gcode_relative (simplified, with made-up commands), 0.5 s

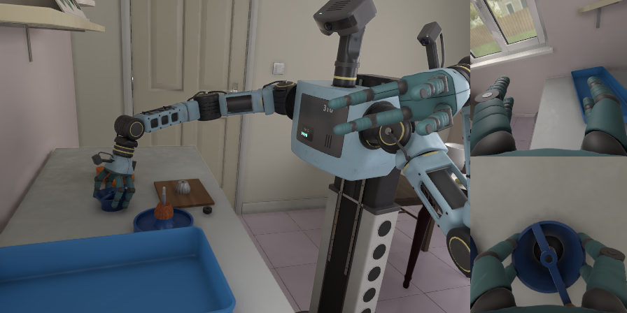R 647 -256 28, 30 15 -94, 44 -90 0, 76, tips 19 -45 131, 19 48 131, -19 45 131, -19 -46 131. L 413 439 424, 97 0 -22, -6 -96 -26, 112, tips 19 66 131, 19 -66 131, -19 -66 131, -19 66 131. Base. Camera 757 735 495, -44 -84 -31, -89 44 7

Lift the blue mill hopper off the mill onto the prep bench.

T1 G91 G1 X0.6 Y-0.3 Z-0.9 A0.0 B0.0 C0.0 S86.4
T1 M100 (thumb) 0.3 -28.5 1.7
T1 M100 (index) -1.0 42.8 4.5
T1 M100 (middle) -1.0 39.0 3.6
T1 M100 (ring) -2.0 -38.7 2.6
T2 G91 G1 X0.3 Y0.1 Z-0.1
